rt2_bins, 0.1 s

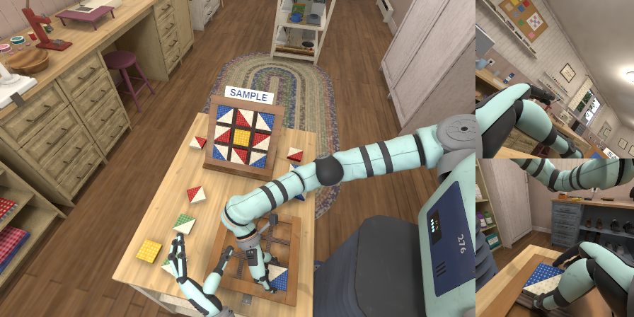R 379 129 27, -66 -12 -74, -17 99 0, 38, tips 13 4 105, 13 71 106, 6 38 53. L 537 190 254, 22 -97 14, -92 -25 -29, 81, tips 13 10 103, 18 -89 104, 3 -89 105. Base. Camera 430 315 705, 22 -59 -77, -92 -38 3

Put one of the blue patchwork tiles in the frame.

0 128 128 128 128 128 128 118 128 127 128 128 129 128 128 128 130 128 128 128 128 128 128 0 128 128 128 128 128 128 128 128 128 128 128 128
